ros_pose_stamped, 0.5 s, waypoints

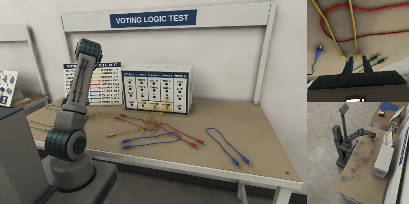R 408 335 28, -27 42 -86, -84 -54 1, 27. Base. Camera -413 -493 544, 88 28 -39, 29 -96 -4
pose: {position: {x: 0.4085, y: 0.3346, z: 0.0283}, orientation: {x: -0.845, y: 0.466, z: 0.231, w: 0.124}}
gripper: {position: 0.0274}
base: {forward: 0.0000, left: 0.0000, turn_left: 0.000}

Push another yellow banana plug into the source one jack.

pose: {position: {x: 0.4076, y: 0.3360, z: 0.0113}, orientation: {x: -0.845, y: 0.466, z: 0.230, w: 0.124}}
base: {forward: 0.0002, left: 0.0000, turn_left: 0.000}
